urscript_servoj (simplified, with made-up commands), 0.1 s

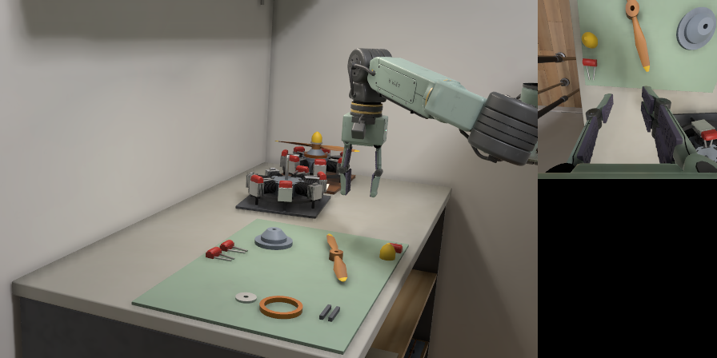R joints -84 98 73 126 73 99 -138, 573 126 116, 0 0 -100, 100 7 0, 45. Torso joints 618. Base. Camera 262 1408 442, 36 -90 -24, -92 -38 5
servoj([-1.4655, 1.7112, 1.2743, 2.1955, 1.2778, 1.7243, -2.4159])
rq_move(159)
set_torso([0.618])
set_base([0.000, 0.000, 0.0000])

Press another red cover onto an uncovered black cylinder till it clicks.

servoj([-1.4929, 1.7329, 1.2859, 2.2106, 1.2664, 1.6972, -2.3940])
